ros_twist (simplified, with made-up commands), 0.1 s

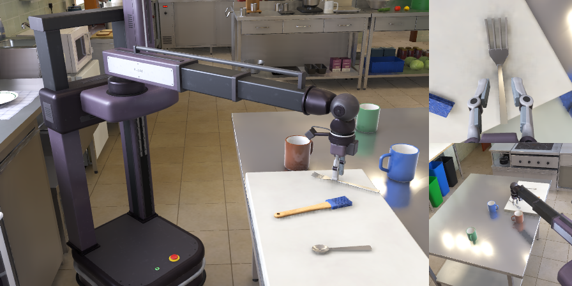R 939 61 945, 0 0 -100, -14 99 0, 28. Camera 1441 -950 1517, -64 66 -40, 72 69 -2

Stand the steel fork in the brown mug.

twist: {linear: {x: 0.000, y: 0.000, z: -0.026}, angular: {x: 0.00, y: 0.00, z: 0.00}}
gripper: {position: 0.028}
